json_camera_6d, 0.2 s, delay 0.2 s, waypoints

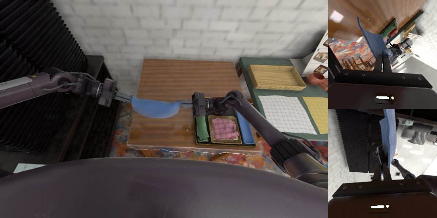R 72 -25 616, -99 -4 -13, -1 96 -28, 5. L -157 -45 601, 88 27 38, 38 -89 -25, 3. Base. Head 3 60. Camera 1433, 0 -50 -87
{"right": {"position": [0.072, -0.025, 0.616], "rotation": [-0.136, 0.273, 0.952, -0.006, 0.961, -0.277], "gripper": 0.005}, "left": {"position": [-0.157, -0.045, 0.601], "rotation": [-0.268, -0.370, 0.890, 0.382, -0.889, -0.254], "gripper": 0.003}, "base": [0.000, 0.000, 0.000], "head": [0.051, 1.048]}

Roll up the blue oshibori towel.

{"right": {"position": [0.072, -0.024, 0.616], "rotation": [-0.130, 0.459, 0.879, -0.039, 0.883, -0.467], "gripper": 0.005}, "left": {"position": [-0.157, -0.045, 0.605], "rotation": [-0.330, -0.085, 0.940, 0.264, -0.964, 0.005], "gripper": 0.004}, "base": [0.000, -0.001, -0.001], "head": [0.051, 1.048]}
